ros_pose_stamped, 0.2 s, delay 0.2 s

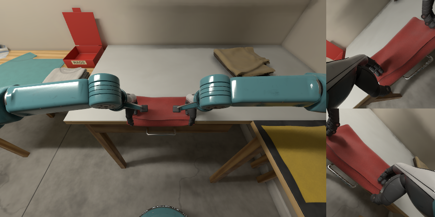R 473 -103 880, -12 0 -99, 99 0 -12, 42, tips 15 18 124, 21 76 125, 4 76 125. L 473 118 881, -12 0 -99, -99 0 12, 42, tips 16 -18 124, 21 -75 126, 4 -76 126. Base. Head 0 50. Camera 171 0 1293, 64 0 -77, 0 -100 0
right_pose: {position: {x: 0.4732, y: -0.1034, z: 0.8803}, orientation: {x: -0.707, y: -0.705, z: 0.041, w: 0.042}}
right_gripper: {position: 0.0423}
right_thumb: {thumb_x: 0.0155, thumb_y: 0.0183, thumb_z: 0.1243}
right_index: {index_x: 0.0208, index_y: 0.0755, index_z: 0.1254}
right_middle: {middle_x: 0.0043, middle_y: 0.0757, middle_z: 0.1255}
left_pose: {position: {x: 0.4731, y: 0.1177, z: 0.8813}, orientation: {x: 0.706, y: -0.706, z: -0.043, w: 0.043}}
left_gripper: {position: 0.0424}
left_thumb: {thumb_x: 0.0155, thumb_y: -0.0182, thumb_z: 0.1241}
left_index: {index_x: 0.0209, index_y: -0.0753, index_z: 0.1255}
left_middle: {middle_x: 0.0040, middle_y: -0.0757, middle_z: 0.1256}
base: {forward: 0.0000, left: 0.0000, turn_left: 0.000}
head: {pan: 0.001, tilt: 0.873}

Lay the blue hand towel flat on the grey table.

right_pose: {position: {x: 0.4553, y: -0.1036, z: 0.8942}, orientation: {x: -0.707, y: -0.705, z: 0.035, w: 0.036}}
right_gripper: {position: 0.0422}
right_thumb: {thumb_x: 0.0155, thumb_y: 0.0176, thumb_z: 0.1245}
right_index: {index_x: 0.0209, index_y: 0.0761, index_z: 0.1253}
right_middle: {middle_x: 0.0043, middle_y: 0.0752, middle_z: 0.1253}
left_pose: {position: {x: 0.4564, y: 0.1177, z: 0.8955}, orientation: {x: 0.707, y: -0.706, z: -0.034, w: 0.034}}
left_gripper: {position: 0.0422}
left_thumb: {thumb_x: 0.0154, thumb_y: -0.0177, thumb_z: 0.1243}
left_index: {index_x: 0.0207, index_y: -0.0762, index_z: 0.1251}
left_middle: {middle_x: 0.0040, middle_y: -0.0762, middle_z: 0.1251}
base: {forward: -0.0001, left: 0.0000, turn_left: 0.000}
head: {pan: 0.001, tilt: 0.871}
